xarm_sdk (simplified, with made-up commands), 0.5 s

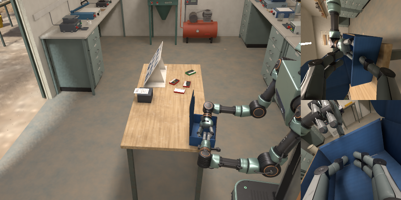R 503 19 833, 3 91 -41, 92 -18 -34, 12, tips 0 -15 146, 12 14 146, -12 14 146. L 497 68 886, -4 -97 -26, 1 26 -97, 38, tips 0 30 146, 12 -26 146, -12 -26 147. Base. Camera 558 1242 1955, 19 -80 -56, -98 -21 -4
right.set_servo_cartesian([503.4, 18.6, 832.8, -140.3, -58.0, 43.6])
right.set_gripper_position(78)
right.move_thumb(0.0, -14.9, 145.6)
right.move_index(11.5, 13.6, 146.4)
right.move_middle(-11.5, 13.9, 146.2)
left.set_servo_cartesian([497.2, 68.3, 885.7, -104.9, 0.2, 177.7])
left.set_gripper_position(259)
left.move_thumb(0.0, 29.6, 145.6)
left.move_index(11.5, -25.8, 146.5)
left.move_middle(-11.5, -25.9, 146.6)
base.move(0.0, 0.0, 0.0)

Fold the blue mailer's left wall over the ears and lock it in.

right.set_servo_cartesian([503.7, 29.1, 836.3, -140.4, -58.0, 43.5])
right.set_gripper_position(100)
right.move_thumb(0.0, -17.5, 147.0)
right.move_index(11.5, 12.9, 146.1)
right.move_middle(-11.5, 14.1, 146.2)
left.set_servo_cartesian([496.6, 63.9, 887.6, -104.2, 0.2, 177.5])
left.set_gripper_position(144)
left.move_thumb(0.0, 20.5, 144.3)
left.move_index(11.5, -26.1, 146.6)
left.move_middle(-11.5, -25.6, 146.6)
